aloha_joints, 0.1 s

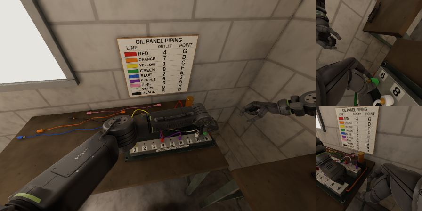R joints 61 82 -64 84 130 -61 -16, 491 -401 177, -17 56 -81, 96 28 0, 17, tips 12 19 104, 13 60 105, 6 37 62, -8 34 55, -18 33 50. L joints 71 -12 -85 66 60 -52 -12, 487 -250 71, 28 4 -96, -6 100 3, 3, tips 12 -28 104, 13 -51 106, 6 -38 52, -8 -36 47, -18 -35 43. Torso joints 743. Base. Head 0 42. Camera 137 -3 570, 74 0 -67, 0 -100 0
[1.233, -0.202, -1.487, 1.155, 1.051, -0.911, -0.217, 0.04, 0.012, -0.028, 0.104, 0.013, -0.051, 0.106, 0.006, -0.038, 0.052, -0.008, -0.036, 0.047, -0.018, -0.035, 0.043, 1.072, 1.435, -1.119, 1.469, 2.276, -1.058, -0.276, 0.21, 0.012, 0.019, 0.104, 0.013, 0.060, 0.105, 0.006, 0.037, 0.062, -0.008, 0.034, 0.055, -0.018, 0.033, 0.050, 0.743, 0.000, 0.000, 0.000, 0.001, 0.733]

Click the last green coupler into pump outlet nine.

[1.225, -0.200, -1.492, 1.150, 1.048, -0.904, -0.222, 0.00, 0.015, -0.047, 0.097, 0.016, -0.032, 0.098, 0.006, -0.038, 0.052, -0.009, -0.035, 0.047, -0.018, -0.035, 0.043, 1.073, 1.433, -1.119, 1.466, 2.275, -1.059, -0.276, 0.21, 0.012, 0.019, 0.104, 0.013, 0.060, 0.105, 0.006, 0.037, 0.062, -0.008, 0.034, 0.055, -0.017, 0.033, 0.049, 0.743, 0.000, 0.000, 0.000, 0.001, 0.733]
